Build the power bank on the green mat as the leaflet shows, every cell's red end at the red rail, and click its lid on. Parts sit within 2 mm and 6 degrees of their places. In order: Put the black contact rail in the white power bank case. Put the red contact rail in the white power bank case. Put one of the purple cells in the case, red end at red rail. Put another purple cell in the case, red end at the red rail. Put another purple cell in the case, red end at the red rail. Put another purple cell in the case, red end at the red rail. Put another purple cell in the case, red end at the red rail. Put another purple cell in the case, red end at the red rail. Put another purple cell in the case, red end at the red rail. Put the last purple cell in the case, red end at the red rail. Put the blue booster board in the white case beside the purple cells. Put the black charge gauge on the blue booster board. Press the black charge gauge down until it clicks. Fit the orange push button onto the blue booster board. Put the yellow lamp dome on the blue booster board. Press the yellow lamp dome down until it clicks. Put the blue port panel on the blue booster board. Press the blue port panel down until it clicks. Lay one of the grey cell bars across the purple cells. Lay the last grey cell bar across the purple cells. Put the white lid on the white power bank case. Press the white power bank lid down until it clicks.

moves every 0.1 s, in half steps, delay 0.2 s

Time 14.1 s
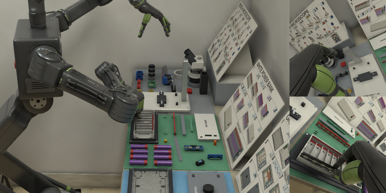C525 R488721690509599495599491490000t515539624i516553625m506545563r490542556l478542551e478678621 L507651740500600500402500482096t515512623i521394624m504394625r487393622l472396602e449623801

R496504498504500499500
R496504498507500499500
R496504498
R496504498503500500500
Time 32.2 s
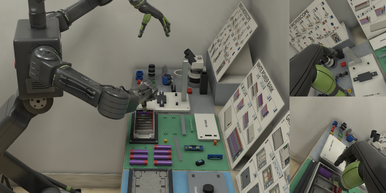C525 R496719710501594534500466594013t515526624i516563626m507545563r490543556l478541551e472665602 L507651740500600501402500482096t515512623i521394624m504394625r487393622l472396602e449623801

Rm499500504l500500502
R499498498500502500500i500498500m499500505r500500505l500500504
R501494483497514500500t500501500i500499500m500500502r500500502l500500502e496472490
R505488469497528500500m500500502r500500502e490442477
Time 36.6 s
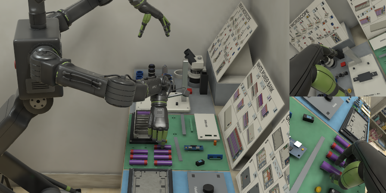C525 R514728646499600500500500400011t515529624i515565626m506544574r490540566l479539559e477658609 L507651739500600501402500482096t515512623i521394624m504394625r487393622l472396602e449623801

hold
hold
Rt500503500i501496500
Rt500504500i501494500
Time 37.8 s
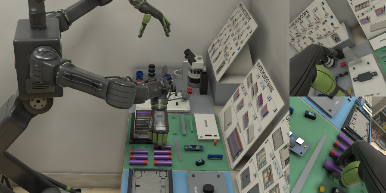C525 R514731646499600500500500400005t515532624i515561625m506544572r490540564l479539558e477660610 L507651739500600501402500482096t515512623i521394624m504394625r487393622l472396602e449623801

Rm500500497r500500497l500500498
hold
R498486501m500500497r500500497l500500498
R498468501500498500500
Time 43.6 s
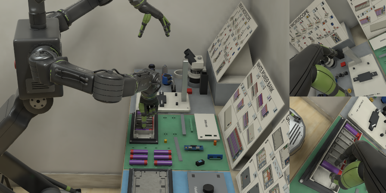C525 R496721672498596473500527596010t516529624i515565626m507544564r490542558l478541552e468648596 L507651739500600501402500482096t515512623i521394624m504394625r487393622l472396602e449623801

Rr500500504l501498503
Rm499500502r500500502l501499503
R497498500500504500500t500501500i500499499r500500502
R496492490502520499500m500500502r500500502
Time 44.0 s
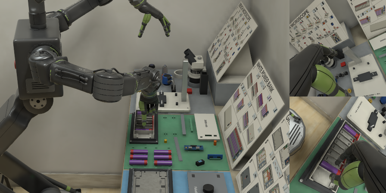C525 R496720672498596473500527596011t515528624i515566626m507544569r490541563l479539557e468648596 L507651739500600501402500482096t515512623i521394624m504394625r487393622l472396602e449623801

R495486476504540499500i500499500m500500502l500500501
R495488467504556499500m500500502r500499501e459492459
R495494467506564498500m500500502e459494464
R497496469505568496500m500500502
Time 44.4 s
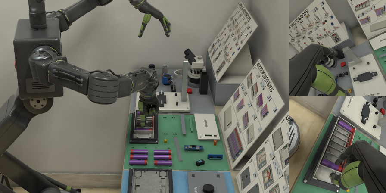C525 R495718668492597476520525595010t515529624i515565625m506543572r490541566l479539559e464647592 L507651740500600500402500482096t515512623i521394624m504394625r487393622l472396602e449623801

R495496470505568496500
R495494473505568496500
R495498473505570496500
R495498476503570495500
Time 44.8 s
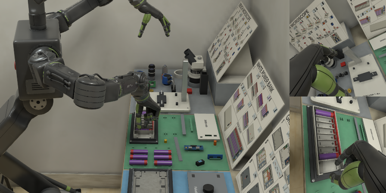C525 R495718661485598486564521574010t515529624i515565626m506543574r490540566l479539559e455647584 L507651739500600501402500482096t515512623i521394624m504394625r487393622l472396602e449624800

R495498476502570493500
R495498476500570494500e495500494
R493496477500570494500e503496500
R493498477500568494500
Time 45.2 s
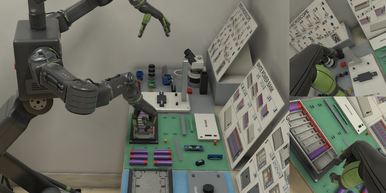C525 R494718656484599496594516531010t515529624i515565626m506543574r490540566l479539559e449650580 L507651739500600501402500482096t515512623i521394624m504394625r487393622l472396602e449624800

R492500478499568496500
R493498480498570494500
R493498477498570494500
R493500477496570495500e536496527
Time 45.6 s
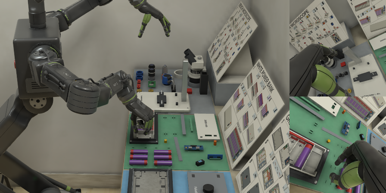C525 R493718651488599504597512481010t515529624i515565626m506543574r490540566l479539559e450650581 L507651739500600501402500482096t515512623i521394624m504394625r487393622l472396602e449623801

R492502478496570495500
R494500478495570497500
R493502477495568497500
R493504477493568498500
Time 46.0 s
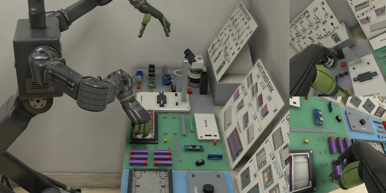C525 R492718645495600506575508434010t515529624i515565626m506543574r490540566l479539559e457650586 L507651739500600501402500482096t515512623i521394624m504394625r487393622l472396602e449623801

R492508475493568498500
R493512477494568500500e524510524
R494518478494564500500e521506521
R495524485494550500500e516512515
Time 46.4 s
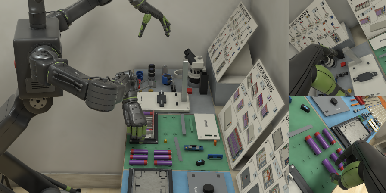C525 R491720639500600503532503405010t515529624i515565626m506543574r490540566l479539559e463653591 L507651739500600501402500482096t515512623i521394624m504394625r487393622l472396602e449623801

R496524493497532500500
R497514497499516498500
hold
R497498503500500500500
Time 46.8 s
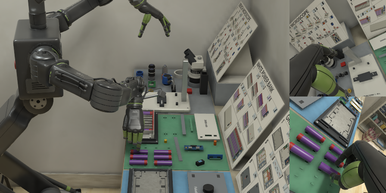C525 R491725636500600500499500400010t515529624i515565626m506543574r490540566l479539559e466655595 L507651739500600501402500482096t515512623i521394624m504394625r487393622l472396602e449624801

hold
R500500503
R503510503
R503520503501498502500
R501522504
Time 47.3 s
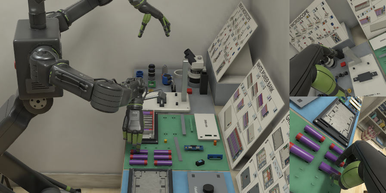C525 R491726637500600500499500400010t515529624i515565626m506543574r490540566l479539559e467656595 L507651739500600501402500482096t515512623i521394624m504394625r487393622l472396602e449623801

R498518501
hold
hold
R498498501
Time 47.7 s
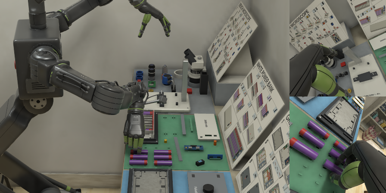C525 R492731637499600501499501400010t515529624i515565626m506543574r490540566l479539559e468658596 L507651739500600501402500482096t515512623i521394624m504394625r487393622l472396602e449624801

hold
Rt500504500i501494500
hold
Rt500504500i501493499
Rt500501500i500496499
Rt500506498i501493497m500500499r500500499l500501499
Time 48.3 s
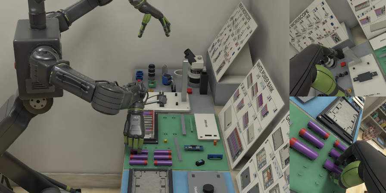C525 R492731637500600501499501400007t515531624i516562626m506543574r490540566l479539559e468658596 L507651739500600501402500482096t515512623i521394624m504394625r487393622l472396602e449623801

Rt501510497i502489496m500500497r500500497l501500497
Rt501511496i502488496l501500497
Rm500500497r500500497l501500497
Rm500500497r500500497l501500497
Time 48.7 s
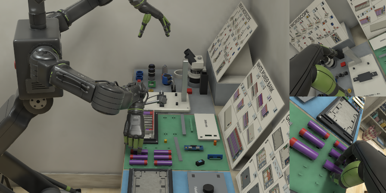C525 R492731637500600501499501400005t515531624i516560625m506543573r490540565l479539559e468658596 L507651739500600501402500482096t515512623i521394624m504394625r487393622l472396602e449624801

Rm500500497r500500497
Rm500500497r500500497l500500498
R498494501
R498482501m500500497r500501497l500501498
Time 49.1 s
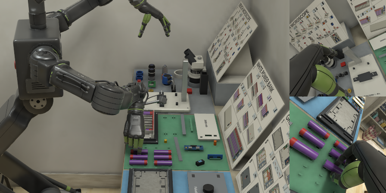C525 R492731637500600501499501400005t516532624i516560625m507544569r490540561l480539554e468658596 L507651739500600501402500482096t515512623i521394624m504394625r487393622l472396602e449624801

R498466504500496500500
R501456510501478502500t501511497i501490497m500500497
R500454516503458503500
R501460523504442502500m500501498r499501499l500501499e490474488
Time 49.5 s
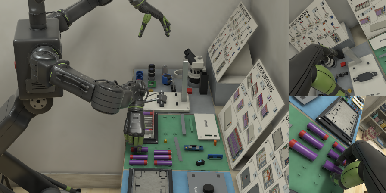C525 R492727637499600501501501400005t515531624i516560625m507544566r490541558l479540552e467657595 L507651739500600501402500482096t515512623i521394624m504394625r487393622l472396602e449624801

R502468527505434503500e487476488
R504478529504434505500e488480489
R503484531504432505500r500501499l500501500
R503488531502432506500
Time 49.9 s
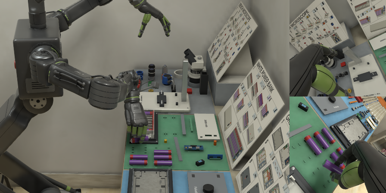C525 R492719642496600503539505408005t515532624i516560625m507544563r490541557l479541551e465652593 L507650739500600501402500482096t515512623i521394624m504394625r487393622l472396602e449623801

R503490531502432506500
R503492531502432506500
R502494533501432504500
R502496530500432506500e483494486
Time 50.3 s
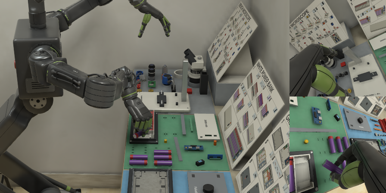C525 R493717648490600502579509440006t515532624i516560625m507545563r490542556l478542551e461650590 L507651739500600501402500482096t515512623i521394624m504394625r487393622l472396602e449623801

R502496530500432506500e484490487
R503496531498432507500
R501498531497434505500
R502498533498432504500
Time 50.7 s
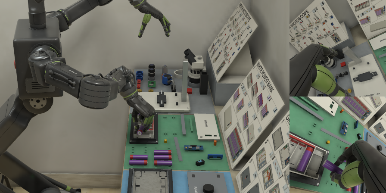C525 R494716655486599496598513487006t515532624i516560625m507545563r490542556l478542551e458648587 L507651739500600501402500482096t515512623i521394624m504394625r487393622l472396602e449623801

R501498531497432505500
R501496531495432504500
R500498534495432504500e513488512
R500498534494432502500e517486514
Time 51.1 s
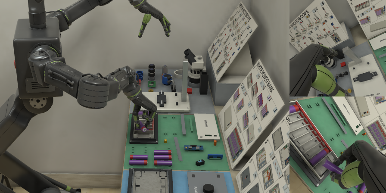C525 R495716661486598486592518536006t515532624i516560625m507545563r490542556l478542551e458648586 L507651739500600501402500482096t515512623i521394624m504394625r487393622l472396602e449623801

R500498534496432501500e520490520
R499500535496432501500e525490526
R499504535493434501500
R500504537493436498500
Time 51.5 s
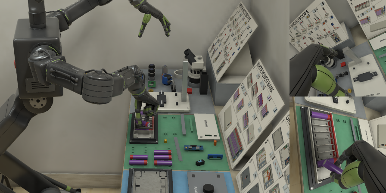C525 R495716668494597477562522576006t515532624i516560625m507545563r490542556l478542551e461645590 L507650739500600501402500482096t515512623i521394624m504394625r487393622l472396602e449623801

R500510537493438498500
R499516527496450498500
R499520517499466498500
R498514507499482498500
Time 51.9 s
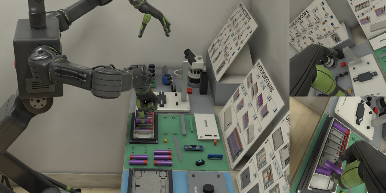C525 R496718676507596472519526595006t515532624i516560625m507545563r490542556l478542551e468644597 L507651739500600501402500482096t515512623i521394624m504394625r487393622l472396602e449623801

hold
hold
hold
R496502498501502502500
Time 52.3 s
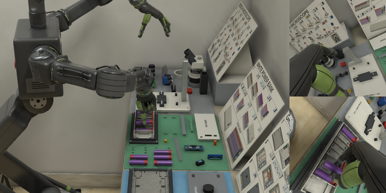C525 R496721678512595473504527596006t515532624i516560625m507545563r490542556l478542551e470646599 L507651739500600501402500482096t515512623i521394624m504394625r487393622l472396602e449623801

R495508497
R492508497498502501500
R492506499
R497504503499500508500
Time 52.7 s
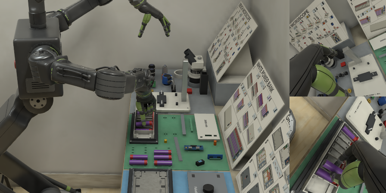C525 R496723677511596473505527596006t515532624i516560625m507545563r490542556l478542551e470647599 L507651740500600501402500482096t515512623i521394624m504394625r487393622l472396602e449623801

R500504503502500517500
R501504502502500517500
R502502499500500513500
hold
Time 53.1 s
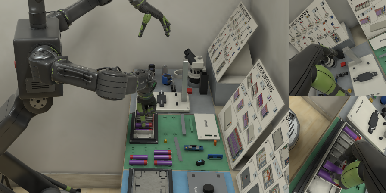C525 R495724677503596473503527596005t515532624i516560625m507545563r490542556l478542551e471648600 L507651740500600501402500482096t515512623i521394624m504394625r487393622l472396602e449623801

hold
hold
hold
Rt501505499i501495499
Rt499500500i500499500
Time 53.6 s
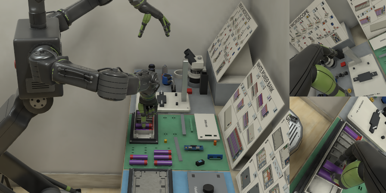C525 R496725677499596473502527596005t515532624i516560625m507545563r490542556l478542551e471648600 L507651739500600501402500482096t515512623i521394624m504394625r487393622l472396602e449623801

Rt500498500i500502500
R498494501t500497500i500503500
R498488501e502490506
R498484501t501500500i499503500m500500502r500499502l500499501
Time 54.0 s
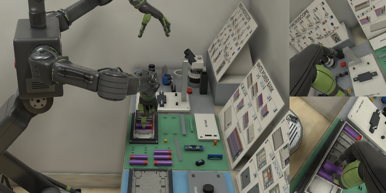C525 R496725677499596473502527596008t515530624i515561626m507545563r490542556l478542551e471648600 L507651740500600501402500482096t515512623i521394624m504394625r487393622l472396602e449623801

R497480503t500501500m500500504r500499504l501498503
R498476501t500500501m500499504l501498506
R497484500m500499507r500499506l500500504
R497494500t500499500m499500504l500500502
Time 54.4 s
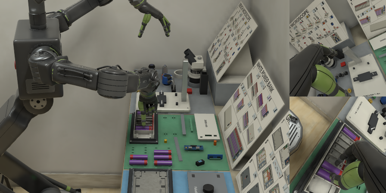C525 R495722677499596473502527596010t515529624i515565626m507544565r490541558l478541552e471646600 L507651740500600501402500482096t515512623i521394624m504394625r487393622l472396602e449624801

Rm499501504r500499505l500500502
Rm500500502r500500502
R499498498500502500500t500501500m500500502r500500502l500500502
R498490486501518502500m500500502
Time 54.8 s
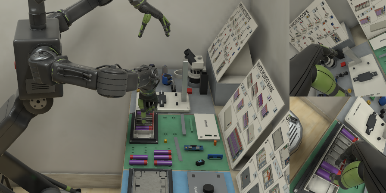C525 R495720677499596473502527596011t515528624i515565626m506544571r490540564l478540557e471646600 L507651739500600501402500482096t515512623i521394624m504394625r487393622l472396602e449624801

R496484471503536500500m500500502
R496486459504552499500m500500502l501499501
R495490454505564496500
R495494454505568496500e453498458
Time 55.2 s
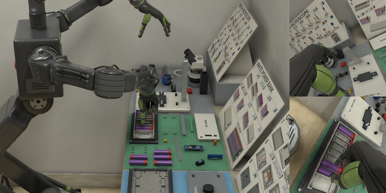C525 R495719674495596474515526595010t515529624i515565626m506544573r490540566l478540559e468645596 L507651740500600500402500482096t515512623i521394624m504394625r487393622l472396602e449624801

R496496459505570496500
R496496461505570496500
R494498463505570496500
R494498463503570495500
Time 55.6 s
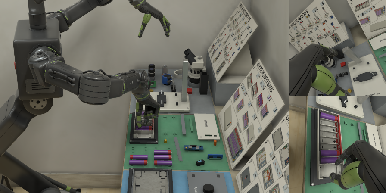C525 R494718664486598483559522577010t515529624i515565626m506543574r490540566l479539559e457646586 L507651739500600501402500482096t515512623i521394624m504394625r487393622l472396602e449624801

R496498464502570493500
R494498466500572494500
R494498466500572494500e496502498
R495496467500570494500e502494499
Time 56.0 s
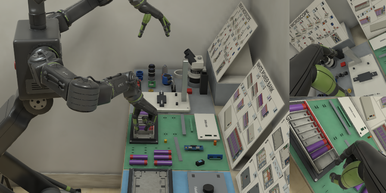C525 R494718656484599494591517537010t515529624i515565626m506543574r490540566l479539559e450649581 L507651739500600501402500482096t515512623i521394624m504394625r487393622l472396602e449624801

R494498468500570494500
R494498468498570494500
R492500467496570495500
R492498467495572494500
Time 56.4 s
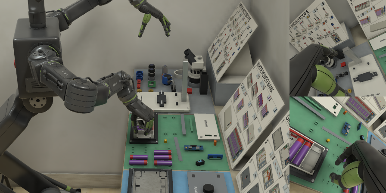C525 R493717649487599503598513485010t515529624i515565626m506543574r490540566l479539559e449649580 L507650739500600500402500482096t515512623i521394624m504394625r487393622l472396602e449623801

R492498467495572494500e530500522
R492498467496570495500e528496523
R494500466495570497500
R493502464493570498500
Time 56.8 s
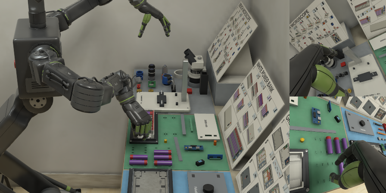C525 R492718641494600505577508437010t515529624i515565626m506543574r490540566l479539559e454649584 L507651739500600501402500482096t515512623i521394624m504394625r487393622l472396602e449623801

R493508464493570498500
R493514464493566498500
R494520466494560500500
R496524477496546498500e512510511
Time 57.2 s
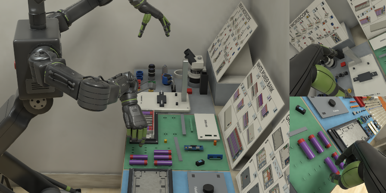C525 R492719633499600503534503406010t515529624i515565626m506543574r490540566l479539559e458650587 L507651739500600501402500482096t515512623i521394624m504394625r487393622l472396602e449624801

R496526490497528500500e515506514
R497516497498514501500
R498504501500504500500
hold
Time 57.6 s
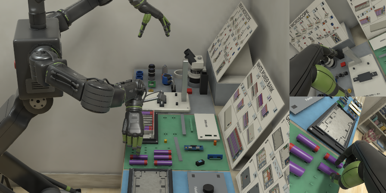C525 R491724627500600500500500400010t515529624i515565626m506543574r490540566l479539559e461653589 L507650739500600501402500482096t515512623i521394624m504394625r487393622l472396602e449623801

hold
R500510503
R502524506
R501526507
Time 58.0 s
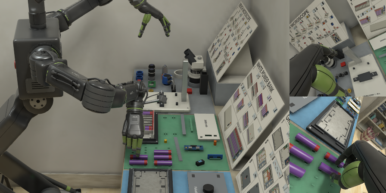C525 R491725627500600500498500400010t515529624i515565626m506543574r490540566l479539559e461653589 L507651739500600501402500482096t515512623i521394624m504394625r487393622l472396602e449623801

R498518504
R498508501
hold
Ri500499500
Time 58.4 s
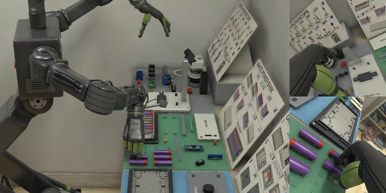C525 R492730628499600500498500400010t515529624i515565626m506543574r490540566l479539559e462655591 L507651739500600501402500482096t515512623i521394624m504394625r487393622l472396602e449623801

hold
Rt500504500i501494500
hold
Rt500504500i501493500
Rt500502500i500496499
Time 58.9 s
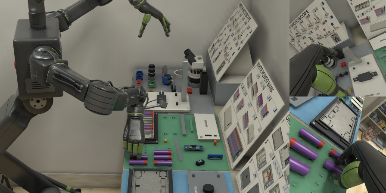C525 R492731628500600500498500400009t515530624i515564626m506543574r490540566l479539559e463655591 L507651739500600501402500482096t515512623i521394624m504394625r487393622l472396602e449623801

Rt500506498i501492497m500500499r500500498l500500499
Rt501511497i502488496m500500497r500500497l500500497
Rt501512496i502488496l501500497
Ri502488496m500500497r500500497
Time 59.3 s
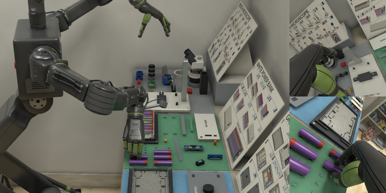C525 R492731628500600500498500400006t515532625i515561626m506544574r490540566l479539559e463655591 L507651739500600501402500482096t515512623i521394624m504394625r487393622l472396602e449623801

Rm500500497r500500497l501501497
Rm500500497r500500497
Rm500500497r500500497l500500498
R498496501m500500497r500500497l500500498
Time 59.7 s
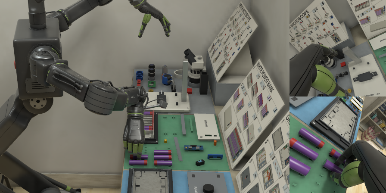C525 R492731628500600500498500400005t515532624i516560626m506544570r490540562l479539556e463655591 L507651739500600501402500482096t515512623i521394624m504394625r487393622l472396602e449623801

R498480501
R498462504500496500500m500500497r500501498l500501498
R499452511503478500500
R500448521504458502500m500500497l500501499
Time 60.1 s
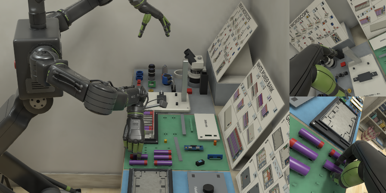C525 R492729628500600500498500400005t515532624i516560625m507544567r491540559l479540553e462655590 L507651739500600501402500482096t515512623i521394624m504394625r487393622l472396602e449623801

R502456533503444503500m500501498r499501499l500501499
R504468541504436505500e495480494
R504478544504432505500e495484497
R504486544504430505500m500500499r500501499l500501500e491490492
